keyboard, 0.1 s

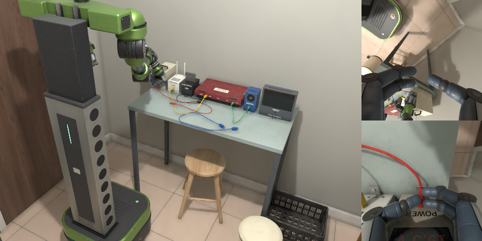R -137 967 1992, 2 100 6, -93 0 37, 1, tips 0 -10 127, 12 9 131, -12 9 131. L -550 803 1960, 30 95 6, -20 0 98, 18, tips 0 18 129, 12 -17 130, -12 -17 130. Base. Camera 1003, 1 53 85, 100 -2 0

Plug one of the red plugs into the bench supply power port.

R> r2 s1 x1 thumb 0 -3 1 index 0 3 0 middle 0 4 1
